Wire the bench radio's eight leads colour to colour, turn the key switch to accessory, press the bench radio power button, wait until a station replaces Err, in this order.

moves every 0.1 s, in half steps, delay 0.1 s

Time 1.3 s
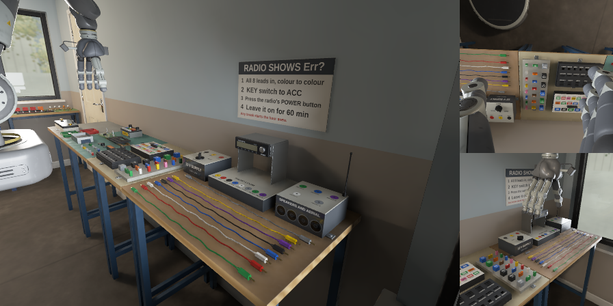C517 R364508515500600500432500573152t500408676i530590678m500590678r470590678e379419419

hold
B500500497
B500500490
B500500481
B500500471
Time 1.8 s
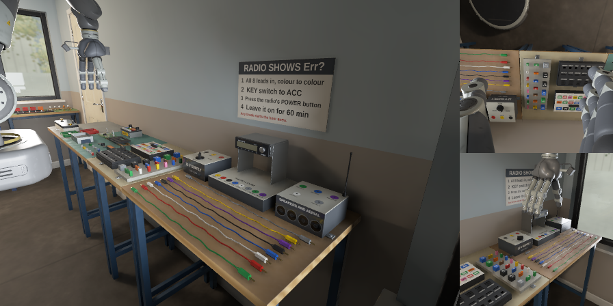C517 R368508515500600500434500575152t500408676i530590678m500590678r470590678e380419419

R503500499 B500500462
B500500454
R502500499 B500500446
B500500439
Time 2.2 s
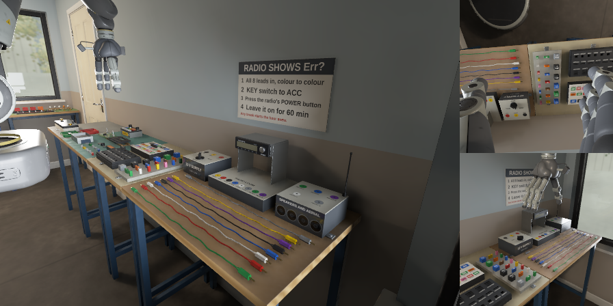C517 R388508512500600500445500583152t500408676i530590678m500590678r470590678e386419415

B500500434
R502498500 B500500430
B500500426
R502500498 B500500423
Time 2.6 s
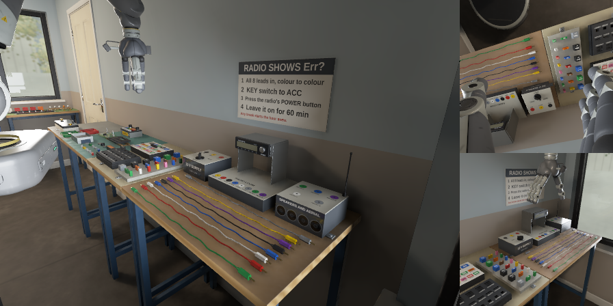C517 R414508504500600500461500592152t500408676i530590678m500590678r470590678e392419410

B500500421
B500500421
B500500422
B500500424
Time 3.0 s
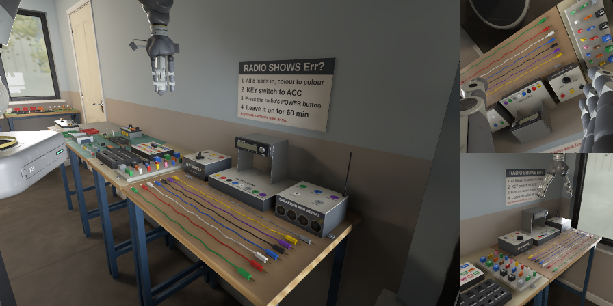C517 R444508485500600500485500599152t500408676i530590678m500590678r470590678e400419400

B500500428
B500500432
B500500437
R498500501 B500500443
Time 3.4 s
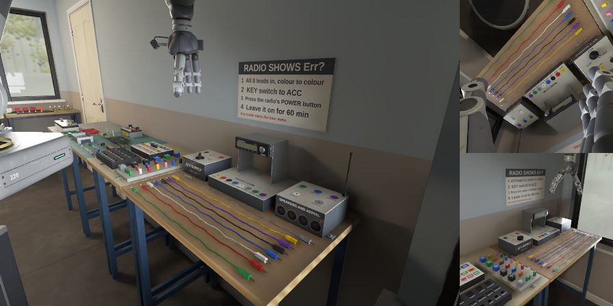C517 R468508461500600500509500600152t500408676i530590678m500590678r470590678e406419387

B500500451
B500500459
B500500468
R498500501 B500500477
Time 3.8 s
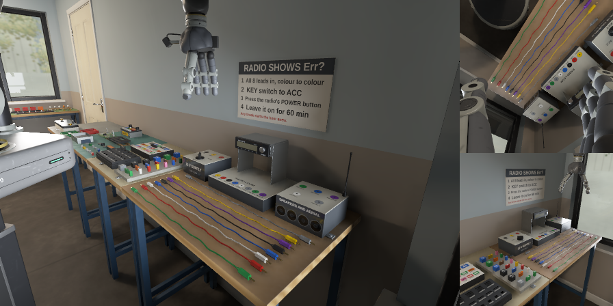C517 R479508446500600500522500597152t500408676i530590678m500590678r470590678e407419381

B500500486
R498498504 B501500494
B509500499
R500500500 B522500501
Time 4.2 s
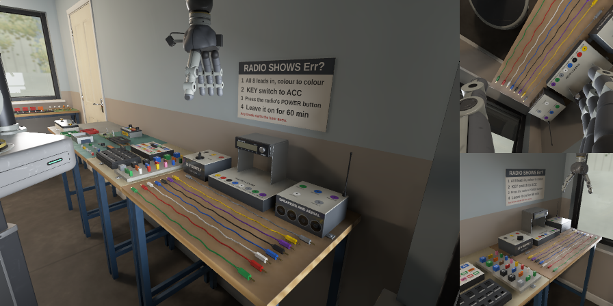C517 R481508443500600500525500597152t500408676i530590678m500590678r470590678e408419379

B535500501
B546500500
B554500500
B558500500
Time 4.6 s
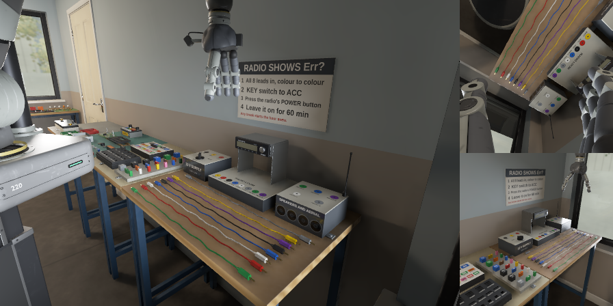C517 R497508438500600500525500597152t500408676i530590678m500590678r470590678e421419376

B558500499
B554500499
B547500500
B536500500
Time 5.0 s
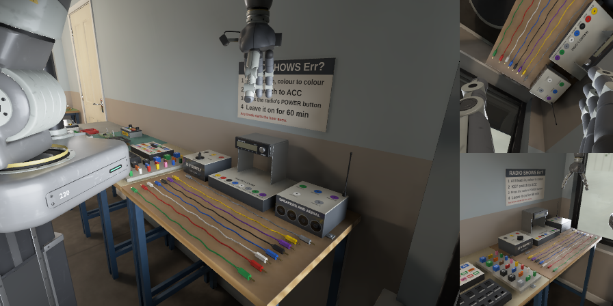C517 R524509431500600500525500597152t500408676i530590678m500590678r470590678e450419368

B523500500
hold
B501500503
B499500510
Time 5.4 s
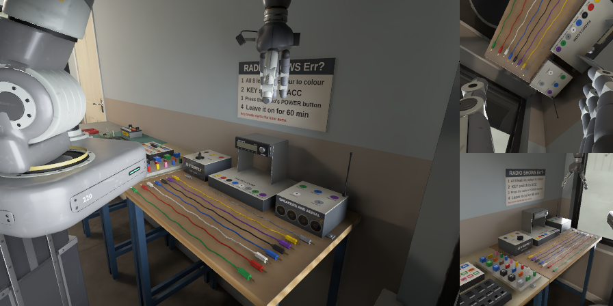C517 R529508430500600500525500597152t500408676i530590678m500590678r470590678e456419367

B500500518
B500500524
B500500531
R497500502 B500500538
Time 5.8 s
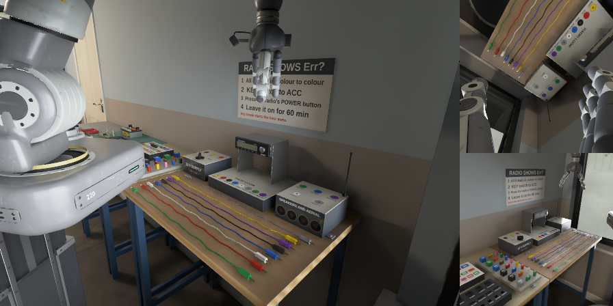C517 R525508437500600500519500598152t500408676i530590678m500590678r470590678e456419369

B500500544
B500500549
B500500555
B500500560
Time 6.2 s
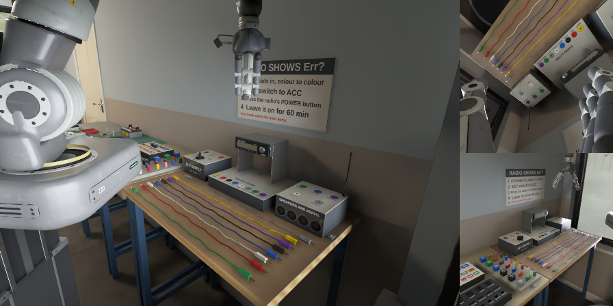C517 R513509454500600500505500600152t500408676i530590678m500590678r470590678e454419376

R498498501 B500500565
B500500569
B500500572
B500500575
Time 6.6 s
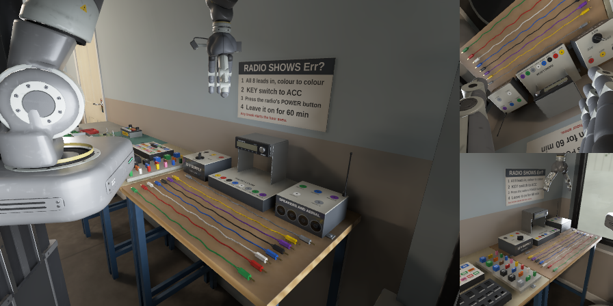C517 R491508474500600500485500599152t500408676i530590678m500590678r470590678e450419385

B500500578
B500500580
B500500582
B500500582
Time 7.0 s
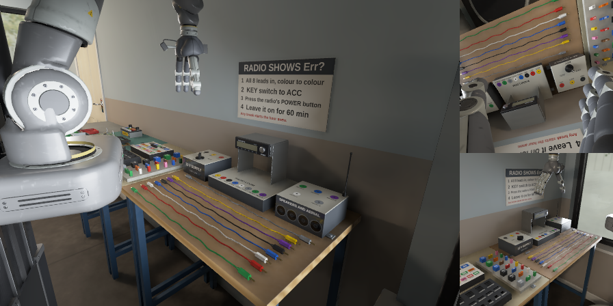C517 R457508493500600500458500591152t500408676i530590678m500590678r470590678e441419398

B500500583
B500500582
B500500581
B500500578
